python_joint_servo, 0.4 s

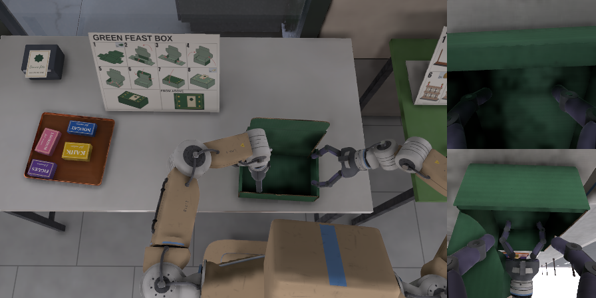R joints 80 45 -92 98 -45 17 -33, 405 -122 121, 1 70 -71, -100 2 1, 71, tips 0 -42 146, 0 46 147. L joints 87 0 -112 74 -60 5 -16, 399 44 19, -1 -14 -99, 100 -1 -1, 76, tips 0 46 146, 0 -46 147. Torso joints 492. Base. Camera 29 160 1297, 34 1 -94, 5 -100 1
right.servo_j([1.400, 0.785, -1.608, 1.718, -0.784, 0.299, -0.580])
right.gripper.move(0.071)
right.move_thumb(0.000, -0.042, 0.146)
right.move_index(0.000, 0.046, 0.147)
left.servo_j([1.527, 0.008, -1.950, 1.283, -1.049, 0.090, -0.280])
left.gripper.move(0.076)
left.move_thumb(0.000, 0.046, 0.146)
left.move_index(0.000, -0.046, 0.147)
torso.move(0.492)
base.move(0.000, 0.000, 0.000)

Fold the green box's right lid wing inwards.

right.servo_j([1.406, 0.751, -1.606, 1.689, -0.786, 0.304, -0.578])
right.gripper.move(0.074)
right.move_thumb(0.000, -0.045, 0.147)
right.move_index(0.000, 0.046, 0.146)
left.servo_j([1.506, 0.004, -1.963, 1.270, -1.033, 0.075, -0.286])
left.gripper.move(0.077)
left.move_thumb(0.000, 0.050, 0.146)
left.move_index(0.000, -0.043, 0.149)
